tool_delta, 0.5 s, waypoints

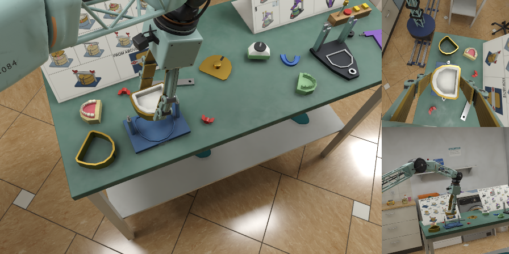R -92 670 465, -27 96 -13, -42 0 91, 94. Camera 832, 1 87 49, 100 -1 0

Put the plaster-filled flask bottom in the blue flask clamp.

R484501555500500501489
